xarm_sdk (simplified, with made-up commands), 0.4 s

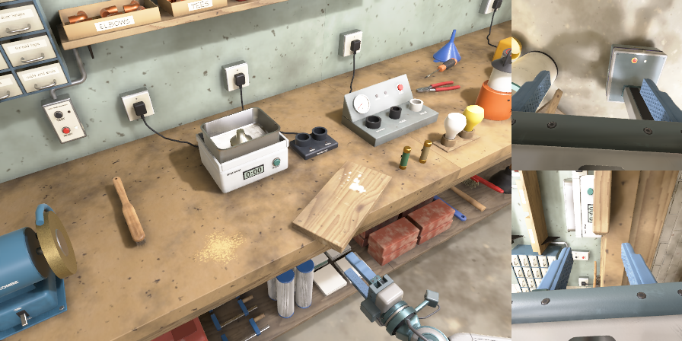R 334 -407 16, 73 -68 3, -5 -10 -99, 59. L 450 379 307, 0 0 -100, 0 -100 0, 110. Camera 359 88 703, 26 -72 -64, -95 -29 -6
right.set_servo_cartesian([333.6, -406.7, 15.7, -88.2, -6.5, -132.9])
right.set_gripper_position(453)
left.set_servo_cartesian([450.4, 379.4, 307.3, 180.0, 0.1, 0.0])
left.set_gripper_position(850)

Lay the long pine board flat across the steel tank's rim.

right.set_servo_cartesian([327.3, -425.2, 11.3, -89.9, 0.0, -141.7])
left.set_servo_cartesian([450.6, 378.8, 307.3, 180.0, 0.1, 0.0])
